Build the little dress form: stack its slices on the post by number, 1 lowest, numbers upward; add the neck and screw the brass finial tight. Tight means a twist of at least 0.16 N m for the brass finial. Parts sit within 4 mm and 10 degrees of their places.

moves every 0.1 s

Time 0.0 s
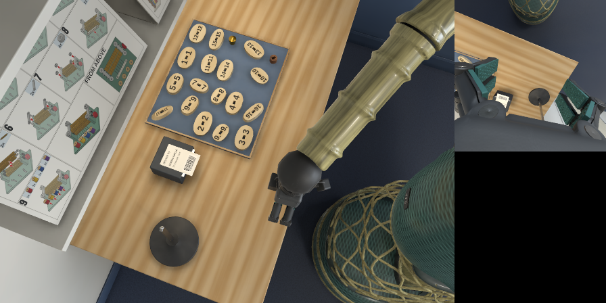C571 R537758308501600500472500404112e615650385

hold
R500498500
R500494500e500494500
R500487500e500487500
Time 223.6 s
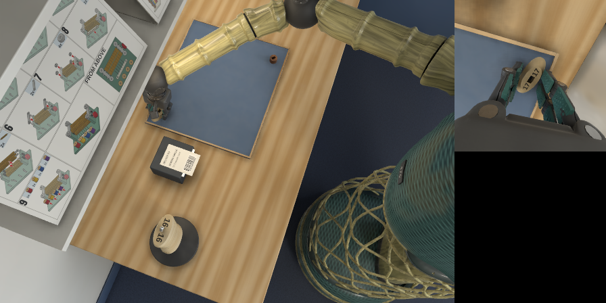C571 R441838405492600503407492535039e554744441

R493500502
R496499501
R498500501
R499500500
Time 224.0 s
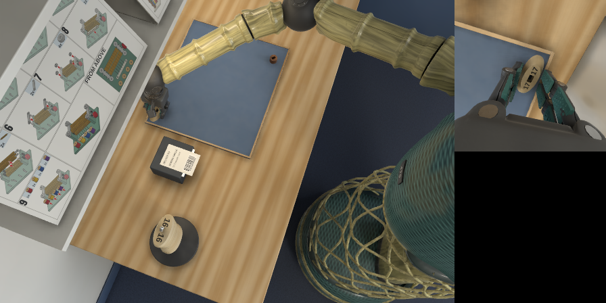C571 R439838406492600503406492534039e553745439

hold
hold
hold
hold
R500501500500500500490
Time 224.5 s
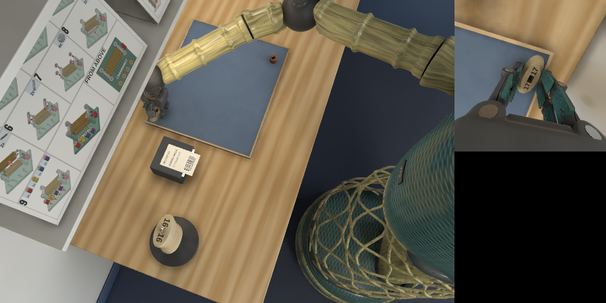C571 R439838406492600503406491534038e553745439

R500502500500500501500
R501502499501500503500
R502502499502500506493
R502502499503500507500
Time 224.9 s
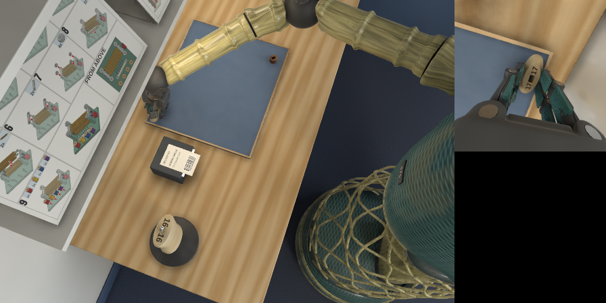C571 R439838405486599505407485534032e554744441

R502502500503500508500
R502501500503500508500
R502501499503500508500
R502501500503500508500
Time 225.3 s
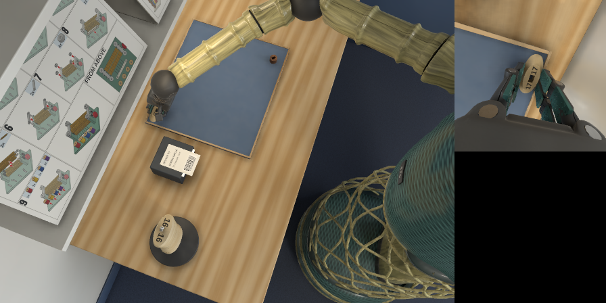C571 R440838405474596510410472533032e558742446

R502501499503500508500
R501501500502500506500
R499501500501500503500
R498501501
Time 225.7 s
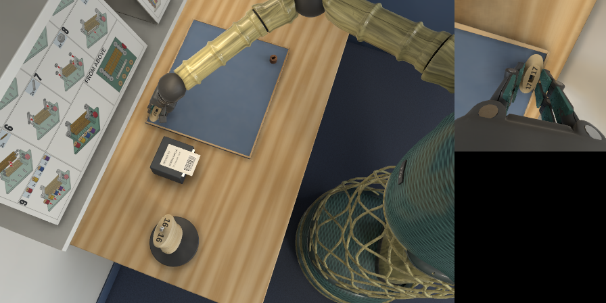C571 R440837405467594512412465532032e560741449

R497501501
R497501501500500501500
R497501501
hold
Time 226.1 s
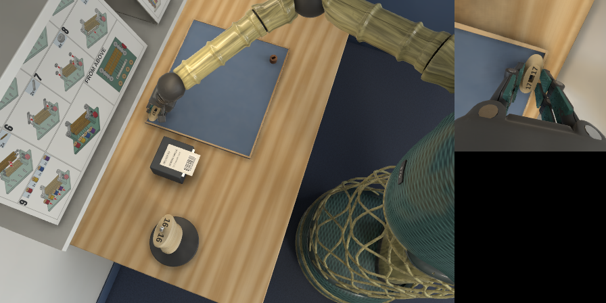C571 R439837405466593512412464532032e559742449

hold
hold
R499501500500500500531
hold
hold
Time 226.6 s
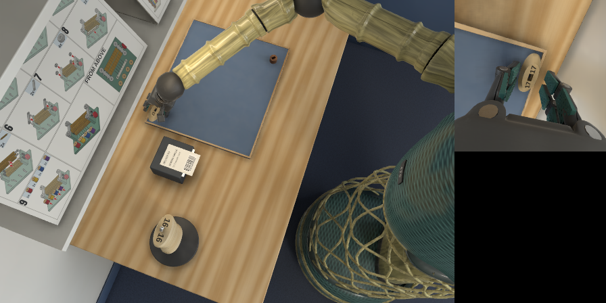C571 R439837406466593512412464532060e559741448

hold
hold
hold
R500501500498499500500
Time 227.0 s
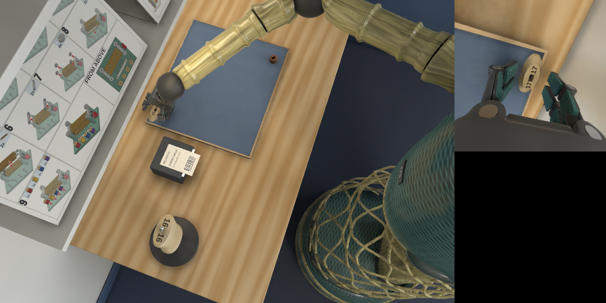C571 R439837405467594512412465532062e559741448

R499500500495498500500
R498498500490497499500
R498496500486496498500
R497495500484496499500
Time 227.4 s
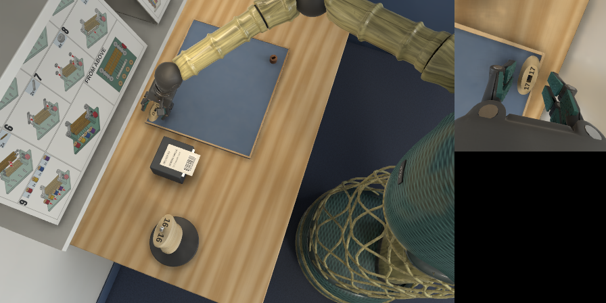C571 R438836405468595495410472533063e562743451

R497495501483496499500
R497495500483496499500
R497496500482496498500
R497498500482497498500
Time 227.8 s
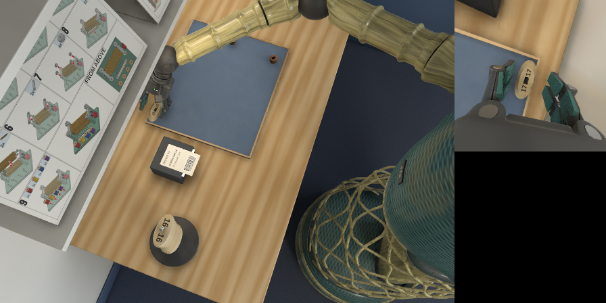C571 R437834405472591469407483534063e565750452

R497500500482497499500
R497502500482498499500
R498504500482498499500
R497504499483499499500
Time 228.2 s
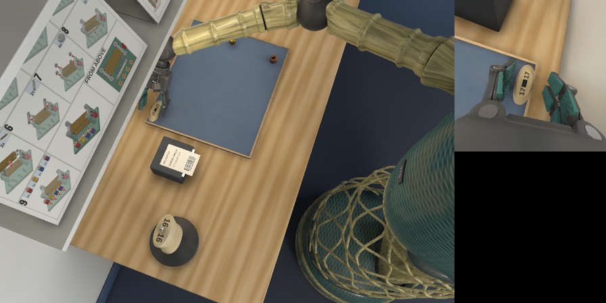C571 R435835405475580446406493534063e566759450

R497503499486499499500
R498502500489500499500
R500502499493500500500
R500501499496500500500
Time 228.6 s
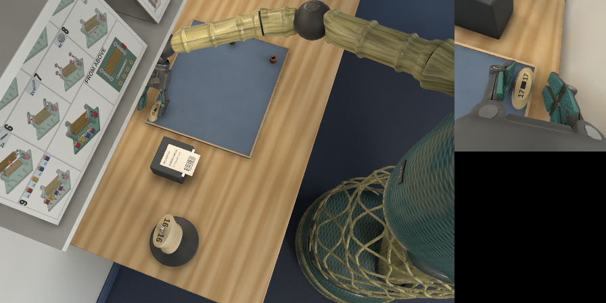C571 R435836405476572435406499534063e565765446

R500500500498500500500
hold
hold
hold
R500500500500500500469
